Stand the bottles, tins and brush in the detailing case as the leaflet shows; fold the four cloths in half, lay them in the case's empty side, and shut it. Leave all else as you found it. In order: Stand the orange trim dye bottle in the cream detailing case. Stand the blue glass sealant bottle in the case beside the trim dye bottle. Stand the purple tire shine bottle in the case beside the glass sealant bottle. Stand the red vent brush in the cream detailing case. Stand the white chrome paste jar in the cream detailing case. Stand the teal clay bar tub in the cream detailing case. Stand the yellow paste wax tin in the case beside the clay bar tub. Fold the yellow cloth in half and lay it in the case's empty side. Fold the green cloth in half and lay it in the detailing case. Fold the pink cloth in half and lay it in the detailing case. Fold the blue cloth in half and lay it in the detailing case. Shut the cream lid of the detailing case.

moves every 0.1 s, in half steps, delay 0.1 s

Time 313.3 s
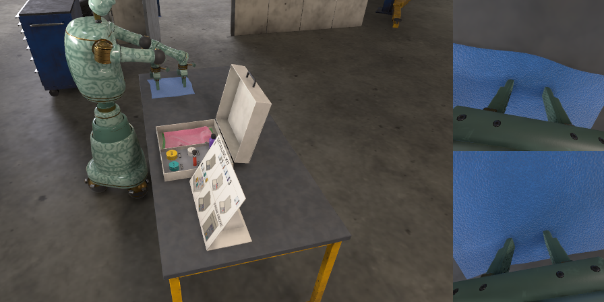C538 R382791807499600500524500403053e401706744 L428792819499600500525500403053e363721843

hold
R501504498498500499500
hold
R501504498498500499494 L499504502500500500494
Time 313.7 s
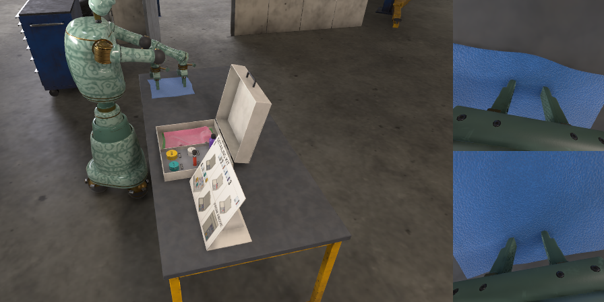C538 R382791808499600500524500403046e401706744 L428792819499600500525500403046e363721843

hold
hold
L500506500
R501504496498500499494 L500506500500500500493
hold
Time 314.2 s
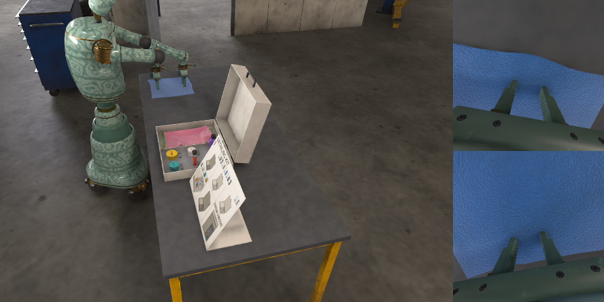C538 R382791808500600500525500403035e401706744 L429792819499600500525500403034e363721842

L498506501
hold
R500506494498500501493 L498506501500500500494
hold
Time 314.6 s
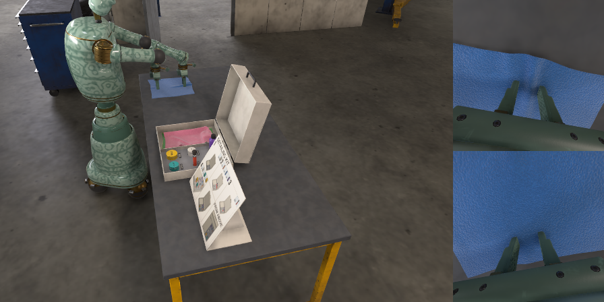C538 R382791808500600500525500403028e401706745 L428792819500600500525500403029e363721843

R502504494
hold
R501504496498500499494 L498506499499500502493
hold
R499506496
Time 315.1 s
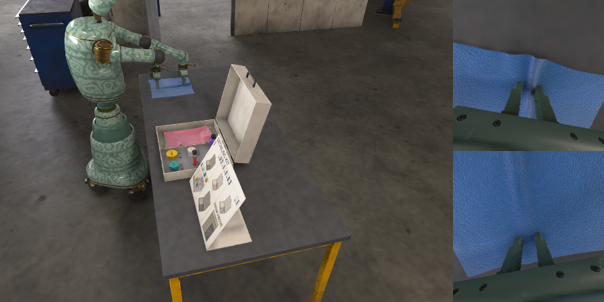C538 R382791808499600500525500403023e401706744 L428792819499600500525500403022e363721843

hold
R500504494498500501493 L498504499500500500494
hold
L498506499
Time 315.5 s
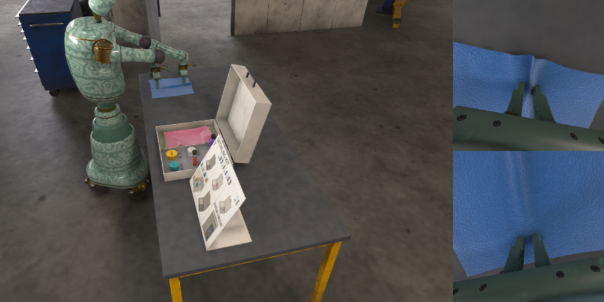C538 R382791808499600500525500403016e401706744 L428792819499600500525500403017e363721843

hold
R501506496500502500494 L498506499500500500493
hold
hold
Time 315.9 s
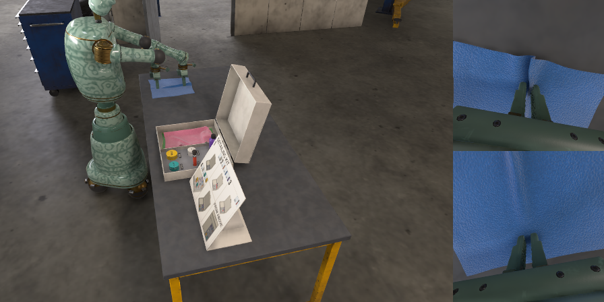C538 R382791808499600500524500403011e401706744 L428792819500600500525500403010e363721843

R501504496
R501504496498500499497 L498506499499500502497
R501504496498500499497
L498506501500500500500
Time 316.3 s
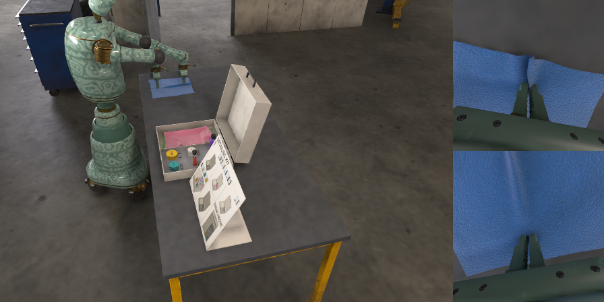C538 R382791808500600500525500403006e401706744 L428792819499600500525500403006e363721843

hold
R501506496498500501497 L498506501500500500497
hold
R501504498500500500500
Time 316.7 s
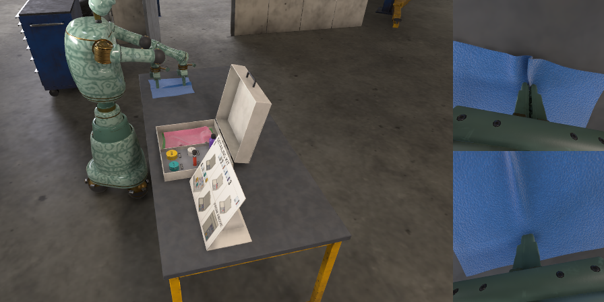C538 R382791808499600499525500403000e401706744 L428792819500600500524500403002e363721843

hold
L499506504500500500497
hold
hold
hold
R501506498
hold
hold
R501504498
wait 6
R501506498
hold
hold
R501504498
L499508504
hold
L499506504
hold
hold
R501506498
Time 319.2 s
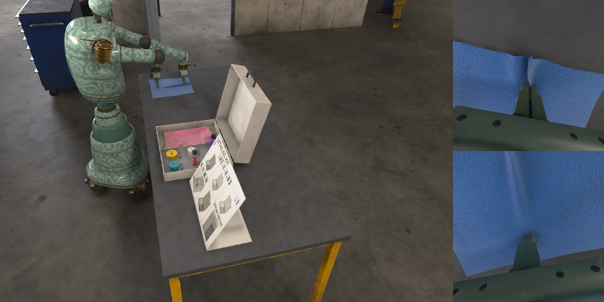C538 R382791808499600500525500403000e401706744 L429792819500600499524500403002e363721843

hold
R501504498
hold
hold
hold
hold
hold
R501506498
hold
hold
R501504498
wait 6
R501506498
hold
hold
R501504498
L497508503
hold
L499506504
hold
hold
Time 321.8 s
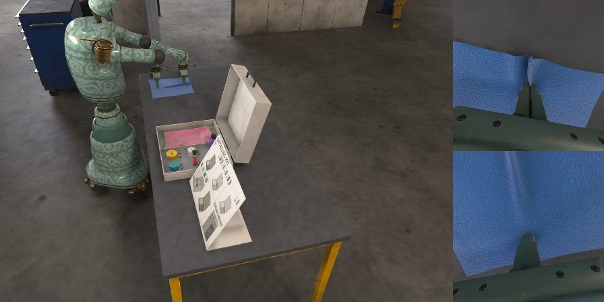C538 R382791808499600500525500403000e401706744 L429792819500600499524500403002e363721843

R501496498
R501486498498500499520
R501482498
R500484500500500500527
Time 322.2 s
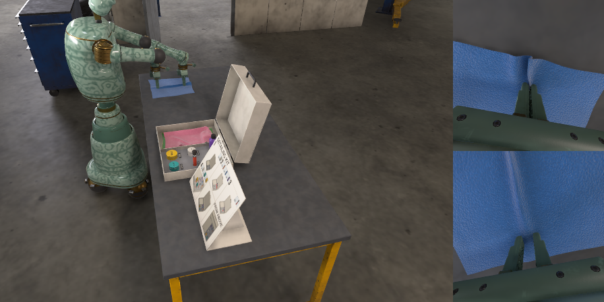C538 R382789807500600499525499403020e401705744 L429792819500600499524500403002e363721843

R501490498
R503494497499500502517
hold
R502502501500500500500
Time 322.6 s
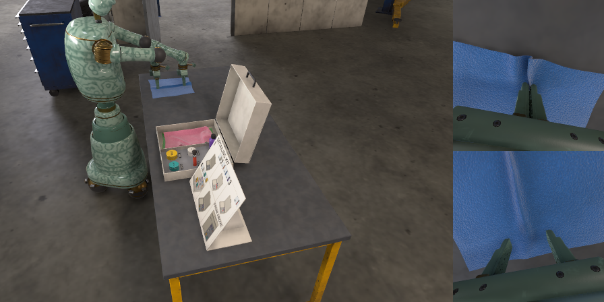C538 R383787807499600499525499403062e402703743 L429792819500600499524500403002e363721843

R499510502
R500516500
R500516500
R500514500
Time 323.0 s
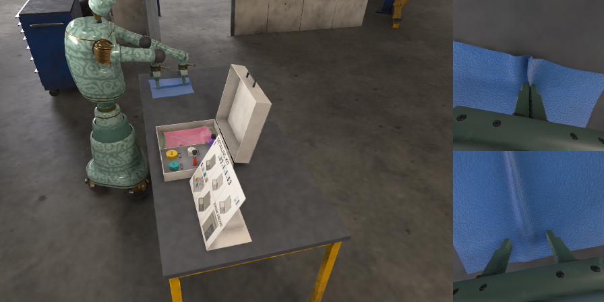C538 R383790807499600499525500403062e402704744 L429792819500600499524500403002e363721843

R500510500
hold
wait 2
R500504500
hold
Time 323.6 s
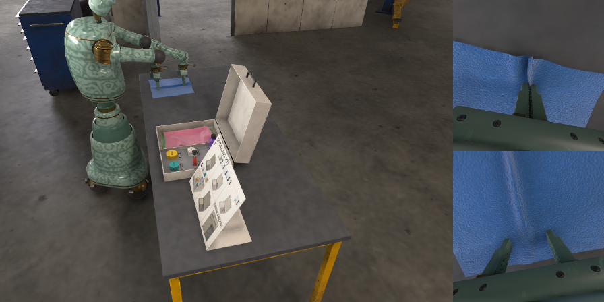C538 R383791807499600500525500403062e401706744 L429792819500600500524500403002e363721843

hold
R500506500
hold
R500506500498500499492
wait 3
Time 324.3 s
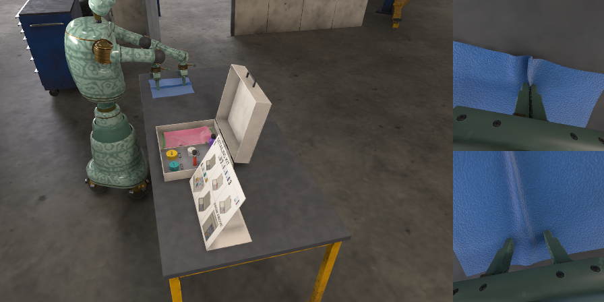C538 R383791807499600500525500403054e401706744 L429792819500600499524499403002e363721843

R501504498498500501494
hold
R501506496498500499493
hold
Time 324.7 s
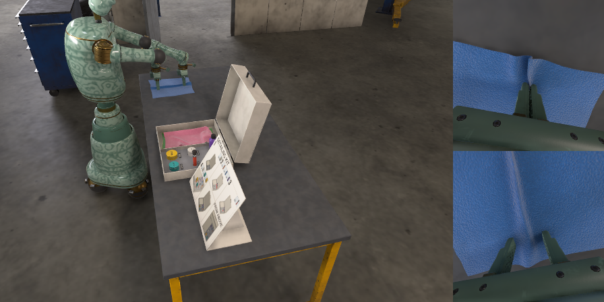C538 R383791807499600500525500403042e401706744 L429792819500600499524499403002e363721843

R501506496498500499494
hold
R501506496498500501492
hold
